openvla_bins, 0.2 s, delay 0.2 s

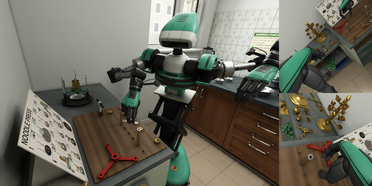R -31 126 685, -6 92 40, -28 37 -89, 32, tips 15 24 124, 24 70 125, 7 70 126, -10 40 66, -22 39 59. L 436 16 571, -5 92 39, 90 -12 42, 96, tips 15 12 123, 21 -106 124, 4 -106 125, -13 -107 122, -28 -104 102. Base. Camera 539, 5 -92 -39

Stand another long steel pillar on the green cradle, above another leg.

131 132 127 128 126 129 84 128 128 128 128 128 128 128 128 128 128 128 128 128 128 128 128 128 128 128 128 128 255 128 128 128 128 128 128 128 128 128 128 128 128 128 128 128 128 128 128
